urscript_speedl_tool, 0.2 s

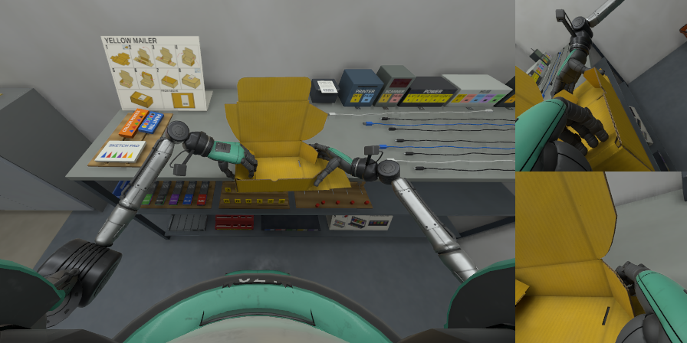R 177 467 371, -84 54 -3, -4 0 100, 96, tips 15 -30 112, 19 125 111, 4 121 115, -12 119 114, -28 115 94. L -49 448 319, 26 97 0, -97 26 -1, 42, tips 16 -17 125, 21 -73 125, 4 -75 125, -13 -71 122, -28 -72 109. Base. Head 0 50. Camera 1360, 0 80 59, 100 0 0

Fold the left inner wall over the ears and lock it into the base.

speedl(in_tool([0.007, 0.019, -0.019, 0.28, -0.05, -0.18]), a=5) # right
rq_move(0) # right
set_thumb([0.000, -0.012, -0.010]) # right
set_index([0.002, 0.010, -0.008]) # right
set_middle([0.000, 0.010, -0.008]) # right
set_ring([0.000, 0.010, -0.007]) # right
set_little([0.000, 0.012, -0.015]) # right
speedl(in_tool([-0.002, 0.008, 0.008, 0.00, 0.00, 0.00]), a=5) # left
rq_move(146) # left
set_thumb([0.000, 0.007, 0.001]) # left
set_index([0.002, -0.005, 0.001]) # left
set_middle([0.000, -0.005, -0.001]) # left
set_ring([0.000, 0.000, 0.000]) # left
set_little([0.000, 0.000, 0.000]) # left
set_base([0.000, 0.000, 0.00])
set_head([0.00, 0.00])
